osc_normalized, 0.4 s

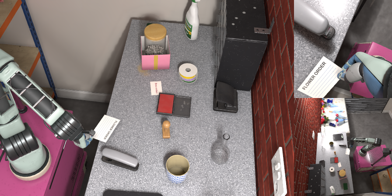R 596 -52 921, 29 78 -55, -19 -52 -83, 0, tips 12 35 104, 14 45 104, 5 37 53, -8 35 48, -18 34 43. Camera 928 -736 2094, -9 61 -79, 99 15 -1

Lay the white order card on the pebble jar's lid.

[0.046, 0.148, 0.348, 0.179, -0.074, -0.018, 0.99, 0.000, 0.000, 0.000, 0.000, 0.000, 0.000, 0.000, 0.007, -0.008, -0.006, 0.005, -0.005, -0.002, 0.006, 0.001]
